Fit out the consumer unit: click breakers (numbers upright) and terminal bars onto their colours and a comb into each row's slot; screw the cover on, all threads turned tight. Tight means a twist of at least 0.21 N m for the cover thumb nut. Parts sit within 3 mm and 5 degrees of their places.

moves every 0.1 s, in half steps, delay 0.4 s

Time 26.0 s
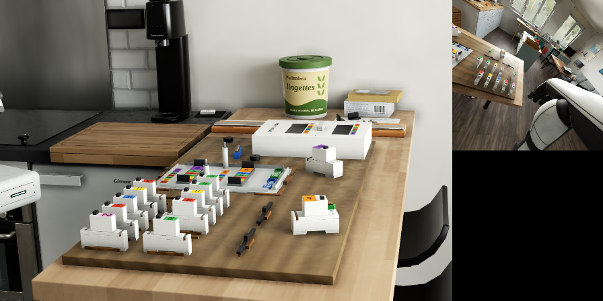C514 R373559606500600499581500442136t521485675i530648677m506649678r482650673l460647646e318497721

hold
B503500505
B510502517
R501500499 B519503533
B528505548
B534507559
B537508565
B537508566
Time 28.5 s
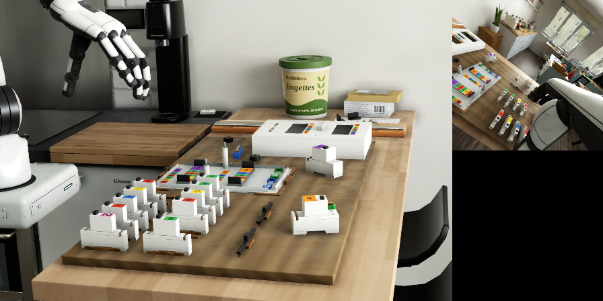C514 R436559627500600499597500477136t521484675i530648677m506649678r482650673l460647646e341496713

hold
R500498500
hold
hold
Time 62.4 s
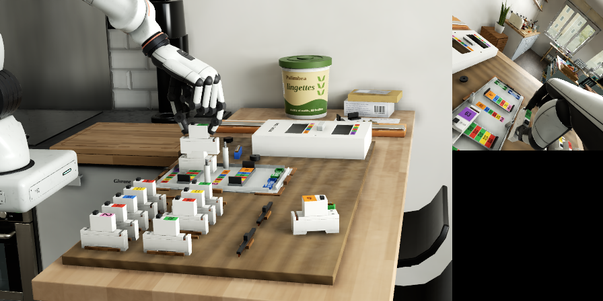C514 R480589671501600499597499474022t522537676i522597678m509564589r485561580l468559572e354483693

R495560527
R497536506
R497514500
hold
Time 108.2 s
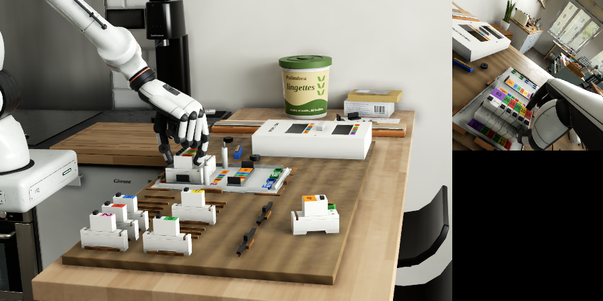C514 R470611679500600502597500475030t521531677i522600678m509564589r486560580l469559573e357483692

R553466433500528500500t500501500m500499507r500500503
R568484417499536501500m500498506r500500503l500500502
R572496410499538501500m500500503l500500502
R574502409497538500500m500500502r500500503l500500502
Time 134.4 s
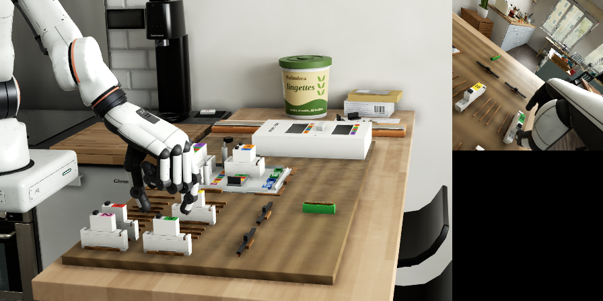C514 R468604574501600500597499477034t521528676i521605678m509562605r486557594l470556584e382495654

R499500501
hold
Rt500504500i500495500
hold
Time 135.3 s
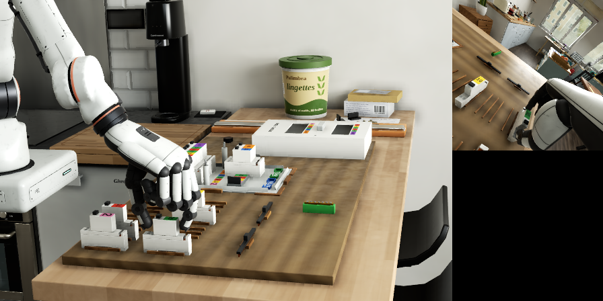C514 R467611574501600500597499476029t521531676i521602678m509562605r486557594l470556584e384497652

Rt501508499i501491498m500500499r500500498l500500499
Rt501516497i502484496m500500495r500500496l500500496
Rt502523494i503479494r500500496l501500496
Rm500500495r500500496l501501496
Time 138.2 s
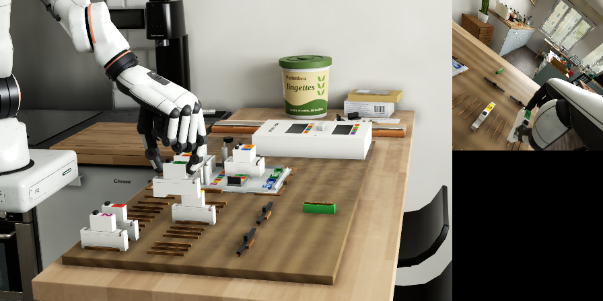C514 R473589592501600499597499475023t522536676i522596678m509564589r486561579l469559572e377488669

R534504615
R534504615
R536504616
R536504613
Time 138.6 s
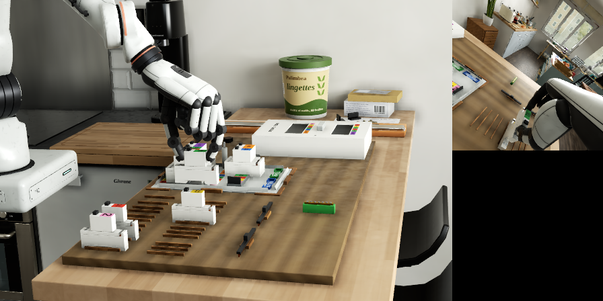C514 R482591617501600499597499475023t522536676i522596678m509564589r486561579l469559572e374485679

R536504613
R536504613
R536504613
R535508612
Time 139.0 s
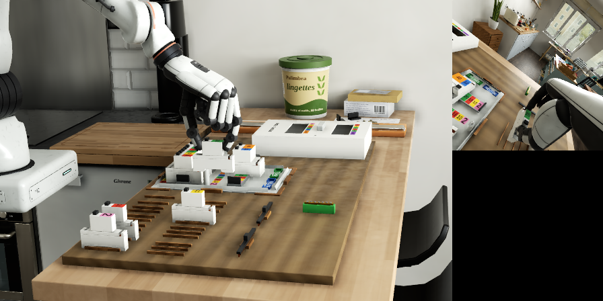C514 R490592643501600499597499475023t522536676i522596678m509564589r486561579l469559572e372484685

R532518603
R521532567
R507544531
R500532508
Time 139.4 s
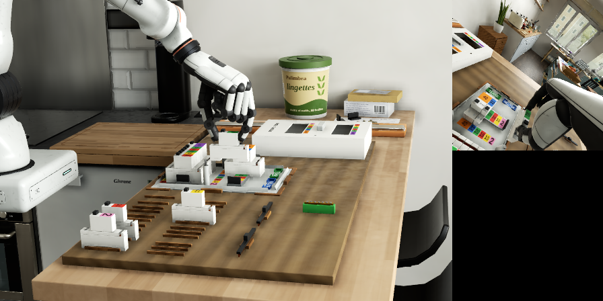C514 R498594667501600499597499475023t522536676i522596678m509564589r486561579l469559572e374485689

hold
hold
hold
hold
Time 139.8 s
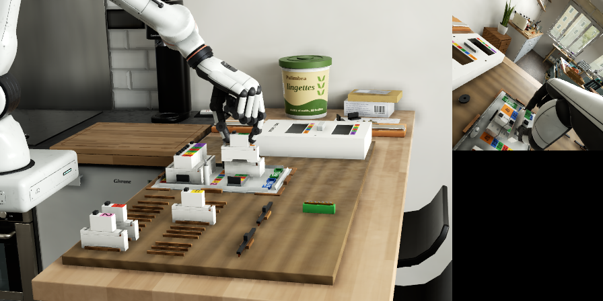C514 R504601683500600499597499475023t522536676i522596678m509564589r486561579l469559572e380486691

hold
R497498497
R496498496
hold
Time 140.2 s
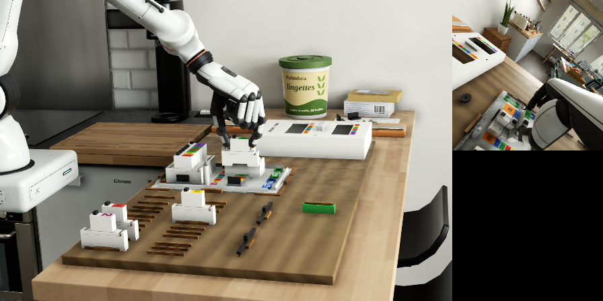C514 R504602684501600500597499475023t522536676i522596678m509564589r486561579l469559572e381486691

hold
R499498499
hold
R499504501
R500518506500502500500
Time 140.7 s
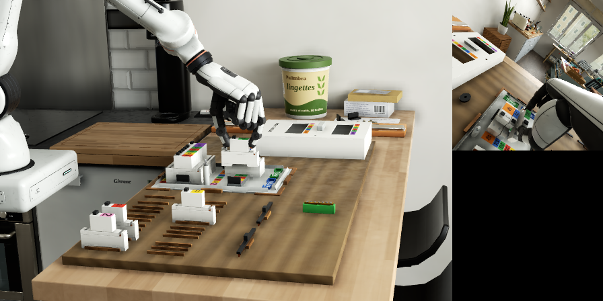C514 R504602683501600500597499475023t522536676i522596678m509564589r486561579l469559572e381486691

R498530507
R497534503
R496532498
R497530500
R497528500
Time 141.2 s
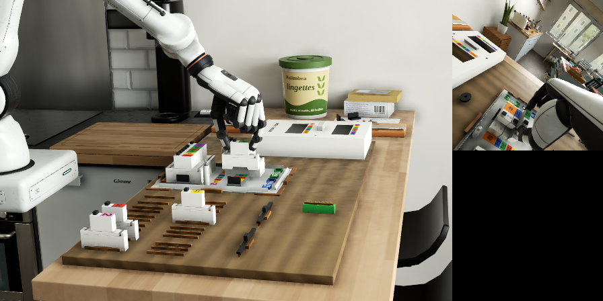C514 R504606684501600500597499474023t522536676i522596678m509564589r486561579l469559572e383487691

R496540498t503522495i502479495
R496542498t502522495i503479494
R496534498
R494534497
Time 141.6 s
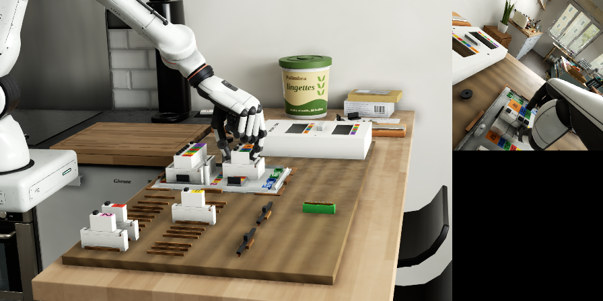C514 R504610684501600500597499474023t521536676i522596678m509564589r486561579l469559572e386488691

hold
hold
R494520497
R494508497
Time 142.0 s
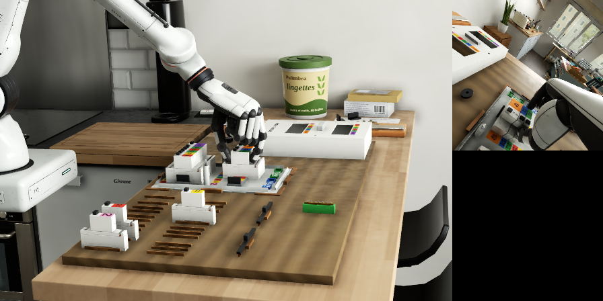C514 R504612684502600500597499474023t520535675i522595677m509564589r486561579l469559572e387488691

R496498496500500500500
R496490498
R496490498
hold
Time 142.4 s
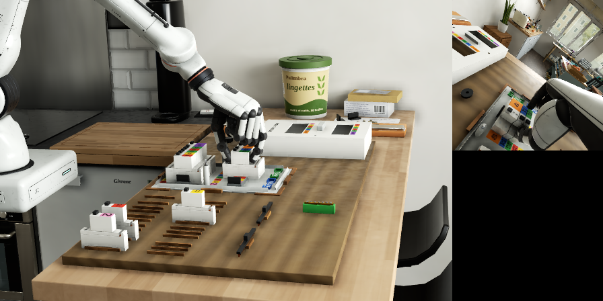C514 R504612684501600500597499474023t521536676i522596677m509564589r486561579l469559572e387488691

hold
Rt501511498i501488498
Rt499500500i500499500
Rt500499500i500501500
Rt500498500i500501500
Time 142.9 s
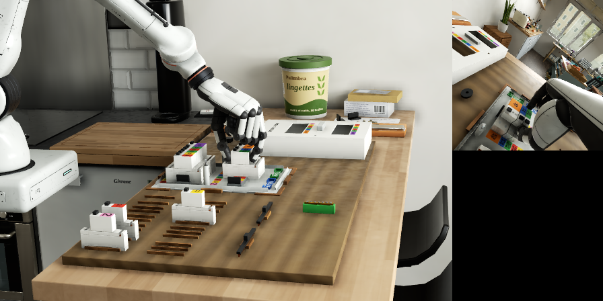C514 R504611684501600500597499474023t521536676i522596677m509564589r486561579l469559572e386488691

Ri500501500
hold
R497482497t500495500i500504500m500499502r500499501l500499501
R495454494i500505500m500499508r500500505l501498505
R480444472m500497510r500498505l501496506
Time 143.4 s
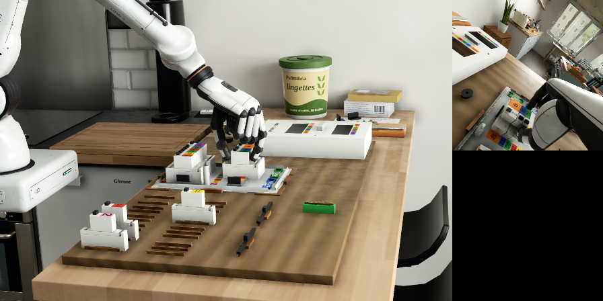C514 R504610684501600500597499474026t521534676i522599678m509564589r486561579l469559572e385488691

R455462438m500498511r500498510l501498508
R437484414m499500508l500499504
R432496405m499501506r500499507l501500503
R431500403l501500502
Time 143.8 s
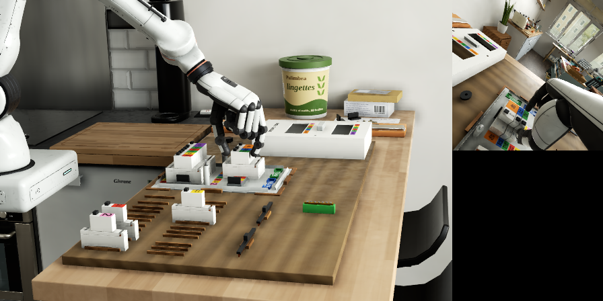C514 R503604683501600500597499474032t521530676i522603678m509563594r486560583l469557575e380486691

R431500403m500500502l501500502
R431502403i499500500r500500501l500500503
R431502403497500503500
R432502402
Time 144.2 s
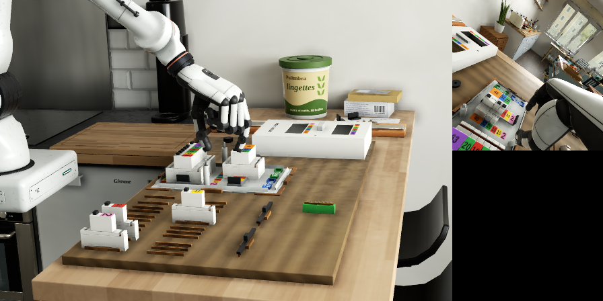C514 R492601667502600501597499474033t521529676i522604678m509562603r486558591l469555581e371484689

R431504403
R432504405
R431502403
R432502405
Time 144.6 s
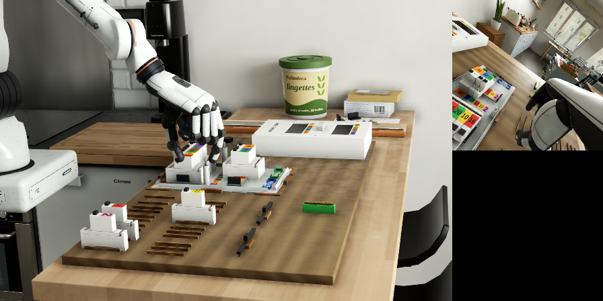C514 R477601646502600501597498474033t521529676i521605678m509561605r486558593l470555584e364483688

R432504405
R433504406
R433504406
R441502418
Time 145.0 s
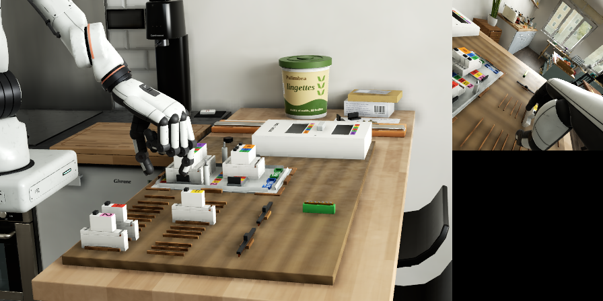C514 R462601625502600500597498474033t521529676i521605678m509561605r486558593l470555584e363483687

R455502438
R471502462
R489502485500498503500
hold
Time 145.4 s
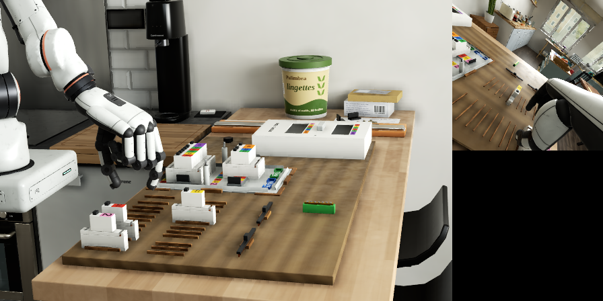C514 R448602604502600500597498475033t521529676i521605678m509561605r486558593l470555584e365484681

hold
R500498503
R499498501
hold
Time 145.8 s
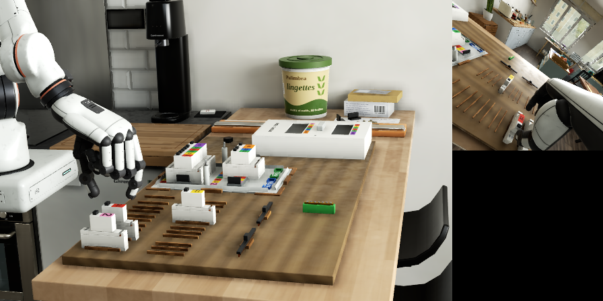C514 R441602595502600500597498475033t521529676i521605678m509561605r486558593l470555584e366485676

R500500503
hold
R500498503
hold
hold
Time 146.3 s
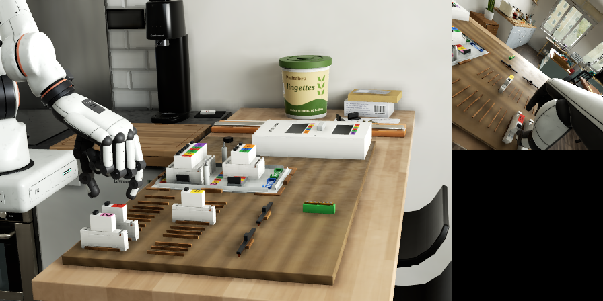C514 R441602595501600500597499476033t521529676i521605678m509561605r486558593l470555584e366485676

R499518501
R497538503
R497544503
R499534501
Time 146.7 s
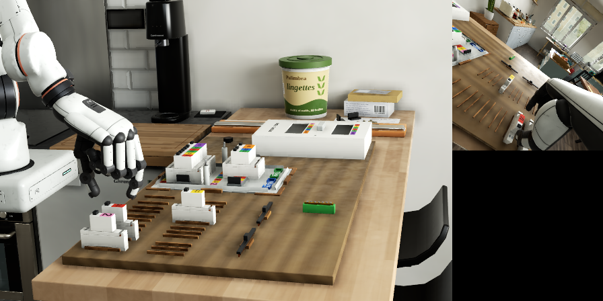C514 R441602595501600500597499475033t521529676i521605678m509561605r486558593l470555584e366485676

R499518501
hold
R499498501
Rt500502500i500497500
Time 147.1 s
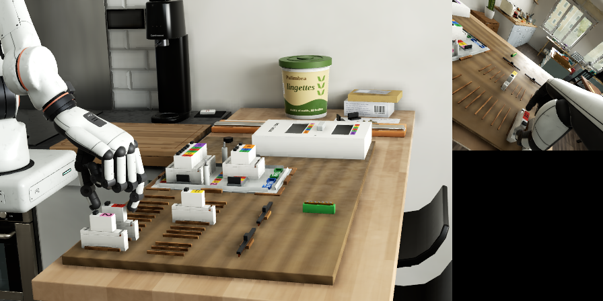C514 R441609595501600500597499475033t521529676i521605678m509561605r486558593l470555584e367486673

Rt500504500i500494500
hold
Rt500504501i500494500
Ri500494500
Rt500504500i500494500
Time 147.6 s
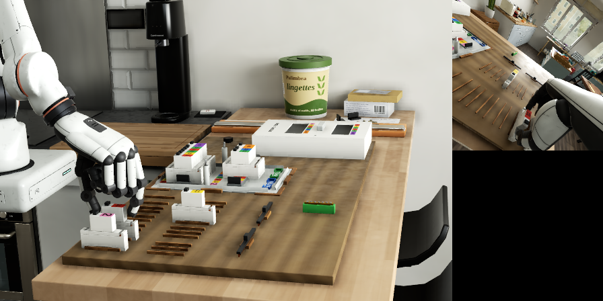C514 R441611596501600500597499475032t521530676i521604678m509561605r486558593l470555584e368486672

Rt500506500i500500499
Rt500506499i500494499
Rt501514497i502486497m500500497r500500497l501501497
Rt502520494i503476494m500500495r500500496l501501496
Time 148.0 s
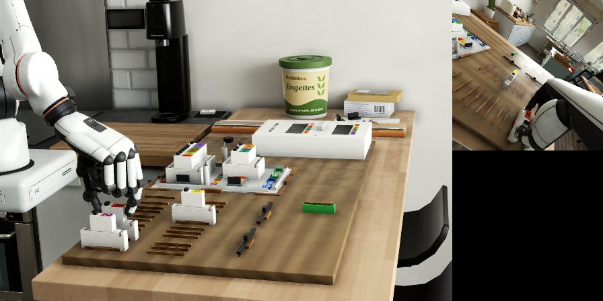C514 R441611596501600500597499475025t521534677i522599679m509561605r486558593l470555584e368486672

Rt502522494i503475493r500500496
Rt502523494m500500495r499500496l501501496
Rm500500496r499500496
Rm500500496r500501496l501501497
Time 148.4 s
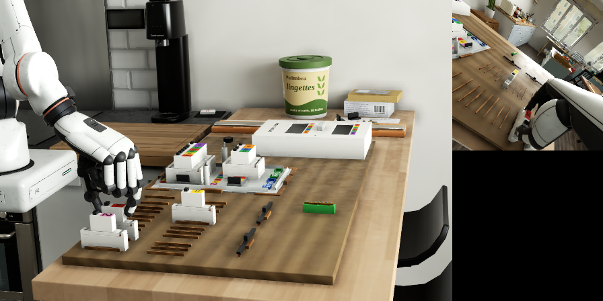C514 R441611596501600500597499475022t521536677i522597678m509561603r486558592l470556583e368486672

Rm500500496r500501496l500501497
R500496500m500500496r500501496l500501497
R500484500m500500496r500501496l500501497
R500470503m500501496r500501496l500501497
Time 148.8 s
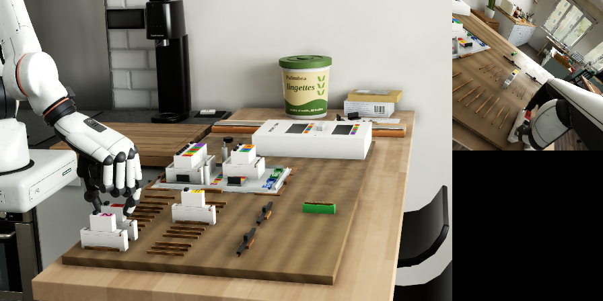C514 R441611596501600500597499475022t521536677i521596678m509562598r486558587l470557578e368486672

R506456513
R517448528m500502498r499502498
R539456554
R559472582
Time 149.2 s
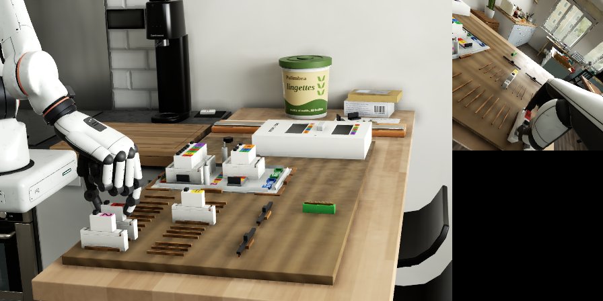C514 R441610595501600500597499475022t521536677i521596678m509562593r486559583l470558575e368486672

R568482595
R569482597500500500500
R567482594
R568484595
